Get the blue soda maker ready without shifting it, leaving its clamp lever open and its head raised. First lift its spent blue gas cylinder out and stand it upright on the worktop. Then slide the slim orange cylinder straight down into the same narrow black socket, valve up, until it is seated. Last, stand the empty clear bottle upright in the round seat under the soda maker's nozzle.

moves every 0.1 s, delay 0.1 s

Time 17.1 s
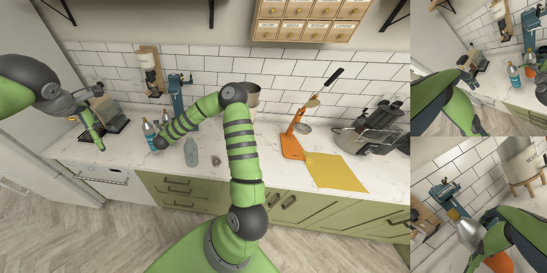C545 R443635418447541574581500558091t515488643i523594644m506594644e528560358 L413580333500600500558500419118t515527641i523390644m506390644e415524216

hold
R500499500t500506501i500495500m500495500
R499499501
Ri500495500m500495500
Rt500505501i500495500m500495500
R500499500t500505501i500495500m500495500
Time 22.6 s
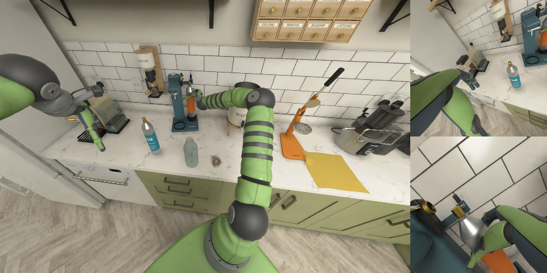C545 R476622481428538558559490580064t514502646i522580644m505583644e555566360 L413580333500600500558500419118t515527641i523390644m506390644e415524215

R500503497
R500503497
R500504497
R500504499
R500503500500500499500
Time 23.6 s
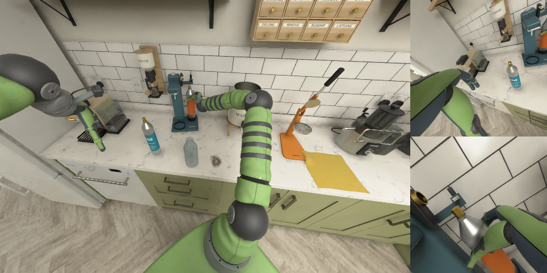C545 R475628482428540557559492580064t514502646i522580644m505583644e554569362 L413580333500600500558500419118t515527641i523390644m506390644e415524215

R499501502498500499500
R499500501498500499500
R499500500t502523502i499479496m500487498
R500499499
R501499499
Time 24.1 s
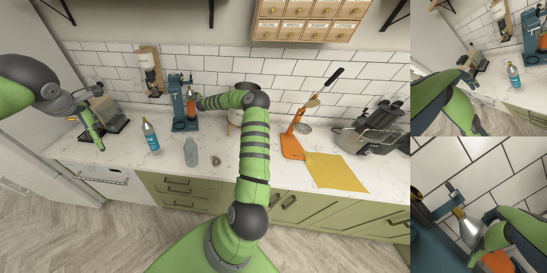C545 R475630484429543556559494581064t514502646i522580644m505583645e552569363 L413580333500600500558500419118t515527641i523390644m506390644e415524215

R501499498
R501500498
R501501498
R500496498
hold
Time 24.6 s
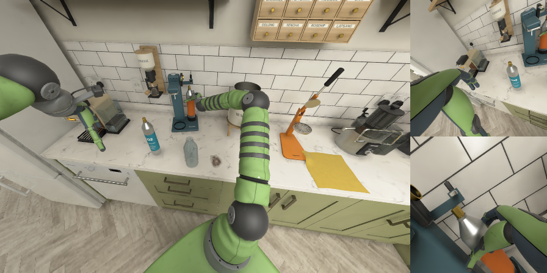C545 R475630484429543556559494580064t515502646i522580644m505583645e552570363 L413580333500600500558500419118t515527641i523390644m506390644e415524215

hold
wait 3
R500498498500499500500t501516502i499485497m501491498
R500498498500498500500t500505501i500496500m500497500
Rt500499500i500501500m500501500
Rt500499500i500501500m500501500
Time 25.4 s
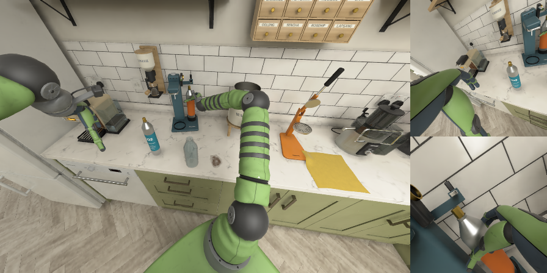C545 R475630484428543555558494581066t514501646i522581645m505584645e552570363 L413580333500600500558500419118t515527641i523390644m506390644e415524215

Rt501499500i500501500m500502500
R500499498t501498500i500501500m500502500
Rt501494498i500507499m500505499
R501500498t501489498i500513499m501509499
R506499495i501512499m501507499
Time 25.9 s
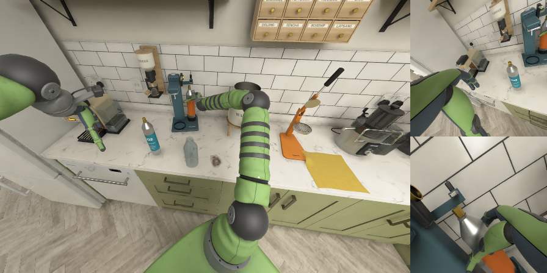C545 R475630484428543554558494582077t515496645i522587644m505589645e552570363 L413580333500600500558500419118t515527641i523390644m506390644e415524216

R513499492500500501500i501505499m501503499
R522499487499500502500t500498499i500499500
R528499482498500503500
R531501473497497504500m500499500
R530504464497494505500i500499500
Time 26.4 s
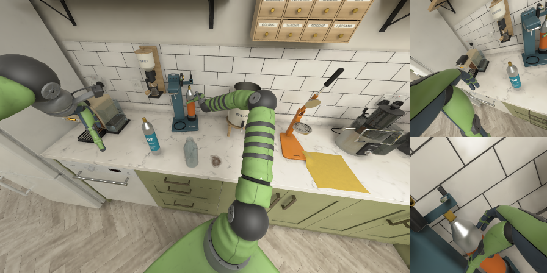C545 R483630479426542553557497582090t515488643i523594644m506594644e560567360 L413580333500600500558500419118t515527641i523390644m506390644e415524216

R527508453499489505500
R524511444500484504500
R521512438501480504500e570518476
R519512435502478505500
R518513434502477506500
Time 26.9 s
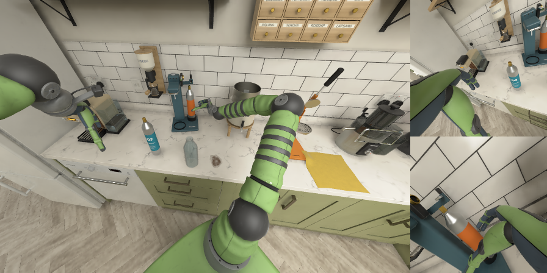C545 R491634460416538539543500590090t515488643i523593644m506593644e577567353 L413580333500600500558500419118t515527641i523390644m506390644e415524216

R518512434503477508500
R517512434502477509500
R517511435502477509500
R517510438502477509500
R517510442502478508500
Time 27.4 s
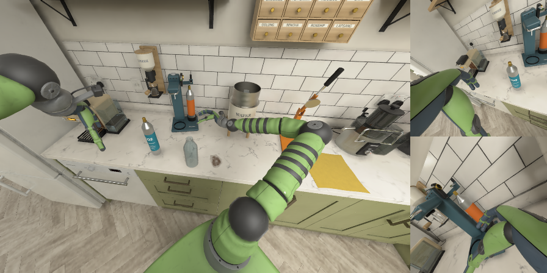C545 R495640432405529512513501599090t515488643i523593644m506593644e607589341 L413580333500600500558500419118t515527641i523390644m506390644e414524216

R517511443501478508500
R516512442500477508500
R515513440499476508500
R514514439499476507500
R512513441499477506500
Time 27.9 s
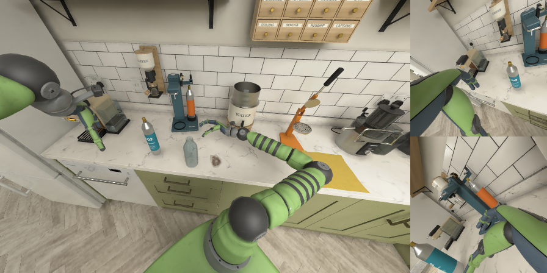C545 R502645405404518480480501598090t515488643i523593644m506593644e624639321 L413580333500600500558500419118t515527641i523390644m506390644e414524216

R509512444499478505500
R505509453500482503500
R500507464500486502500
R497504477
R497502487
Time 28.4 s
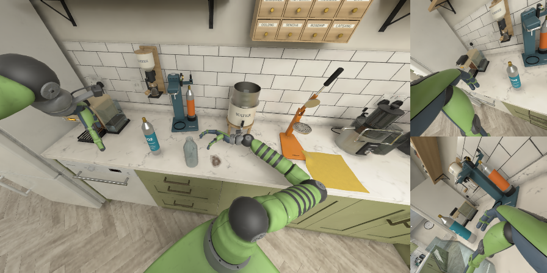C545 R504648387410514459458500591090t515488643i523593644m506593644e623653313 L413580333500600500558500419118t515527641i523390644m506390644e414524216

R498500494500498500500
R499499497
hold
hold
R494499495t500497502i500504500m500504500
R488499491t500493501i500508500m500508500
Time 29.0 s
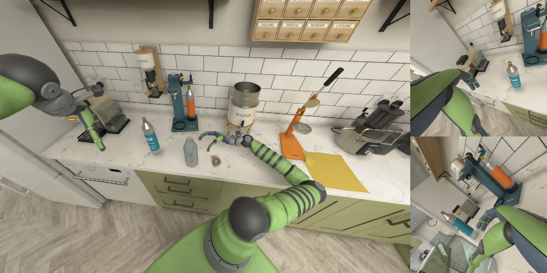C545 R503649386411514457457500590090t515488643i523593644m506593644e623654313 L413580333500600500558500419118t515527641i523390644m506390644e414524216

R479499485t500492500e498499505
R471499480500499500500t500492498
R466500477
R465500477
R468499478t500501500
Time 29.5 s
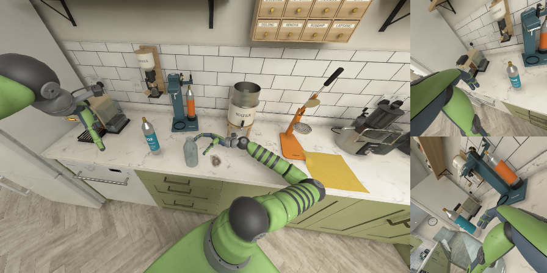C545 R495649381411514457456500590107t515479643i523601644m506601644e623652315 L413579333500600500558500419118t515527641i523390644m506390644e414524216

R471499481t500501500
R477499484
R482499488
R488499491
hold
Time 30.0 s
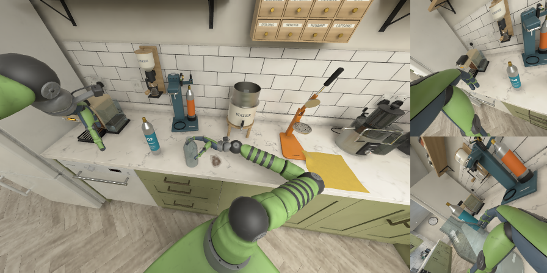C545 R484649374411514457456500590106t515480643i523601644m506601644e622647320 L413579334500600500558500419118t515527641i523390644m506390644e414524216

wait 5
R499499499
hold
hold
Rt500504500i500495500m500495500
hold
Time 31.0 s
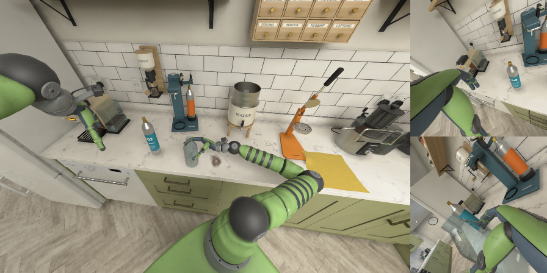C545 R482649373411514457456500590104t515481643i523600644m506600644e622646322 L413579334500600500558500419118t515527641i523390644m506390644e414524216

Rt500504500i500495500m500495500
Rt500502502i500495500m500495500
Rt500502501i500495500m500495500
Rt500501502i500495500m500495500
Ri500495500m500495500
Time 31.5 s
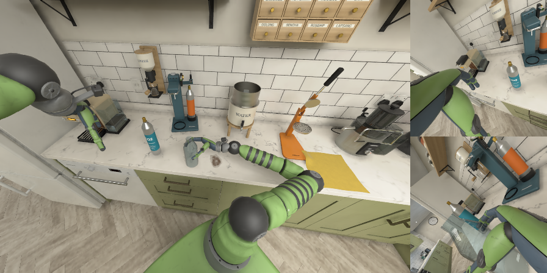C545 R482649373411514457456500590091t515486645i523591644m506592644e622646322 L413579334500600500558500419118t515527641i523390644m506390644e414524216

Rt500504499i500495500m500495500
Rt500499500i500495500m500495500
Rt500495498i500495500m500495500
Rt500501501i500499500m500499500
Rt500511503i500496500m500499500
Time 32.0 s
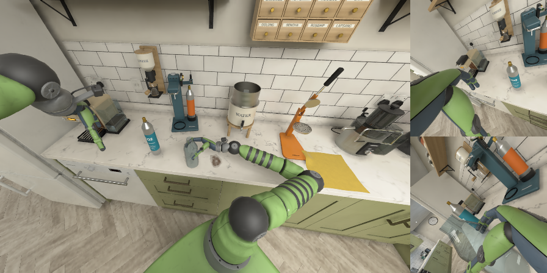C545 R482649373411514457456500590087t515483645i523585644m506585644e622646322 L413579334500600500558500419118t515527641i523390644m506390644e414524216

Rt500520503i500492499m500496499
Rt500518502i500490499m500495499
R500496499i499489499m500494499
R500490500500501500500t501515502
R498483503500503500500m500490498
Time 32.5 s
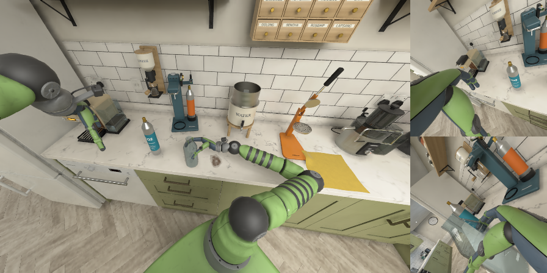C545 R482649373411514457456500590086t515488644i523588644m506589645e622646321 L413579334500600500558500419118t515527641i523390644m506390644e414524216

R496480509500506500500
R493479517500511499500
R491480526500516499500t502518505m500490498
R488483533500520500500
R485486538500523500500
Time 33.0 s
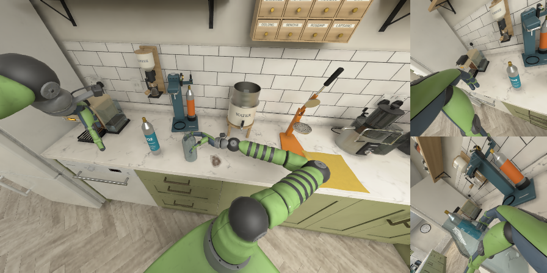C545 R480641380406514468468501595087t515487643i523589644m506589645e623633326 L413579333500600500558500419118t515527641i523390644m506390644e414524216

R483490542500525500500
R483493544501526500500e459416540
R483495547501526500500
R482496548501527500500
R481496550500527499500
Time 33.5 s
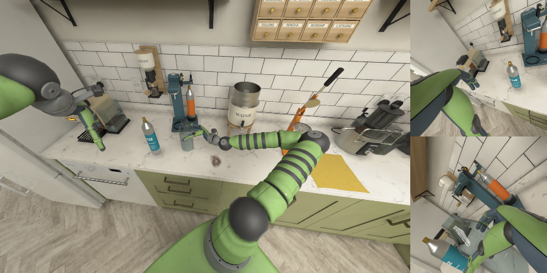C545 R473638402401513504504500600086t516488644i523589644m506589645e608597343 L413580334500600500558500419118t515527641i523390644m506390644e415524216

R479497551500527499500
R477497554500527499500
R476498556500527499500t500518504i499486498
R475498557500525499500e444506539
R475499555500523499500
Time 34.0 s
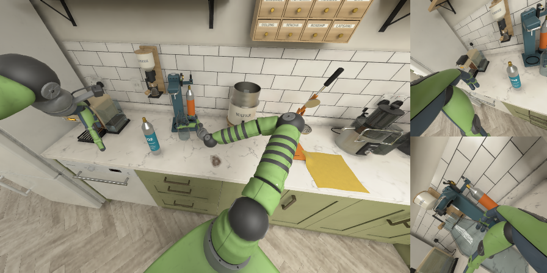C545 R466637424408514536536500593086t515488644i523589644m506590645e591590356 L413580333500600500558500419118t515527641i523390644m506390644e415524216

R476500549500520499500t501518504i499484498
R479500542500517499500
R481502536500514499500
R484505532500512500500i499485498
R485508530500511500500
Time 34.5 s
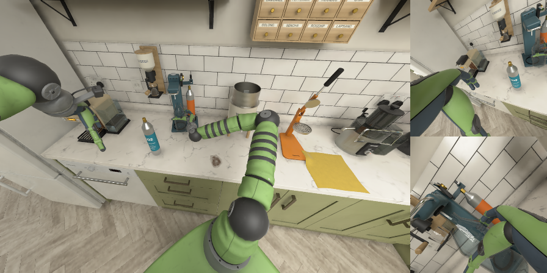C545 R459638444420514558558500581087t515488643i523589644m506590645e573595368 L413580333500600500558500419118t515527641i523390644m506390644e415524216

R486508529500510500500e469522515
R486506528500509500500
R487504527500509500500
R488502525501508500500
R489500521501507500500
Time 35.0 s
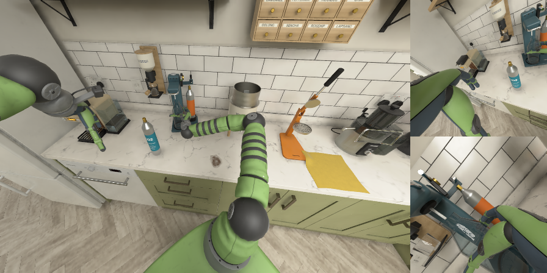C545 R454641457428514568568500573087t515488644i523590644m506590645e562602374 L413580333500600500558500419118t515527641i523390644m506390644e415524216

R492499515500506500500t501519504m500489497
hold
R498498503500502500500
R500498500
hold
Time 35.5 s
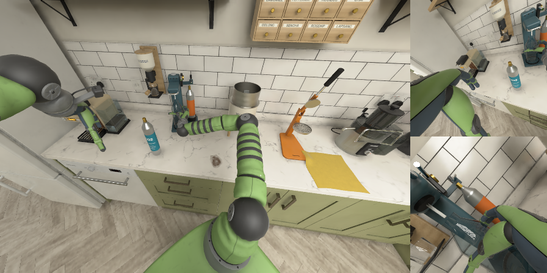C545 R452642462432514572573500569087t515488643i523590644m506591644e555605376 L413580333500600500558500419118t515527641i523390644m506390644e415524216

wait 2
R500500498
R501501498
R501503498
R501503499
R500504499
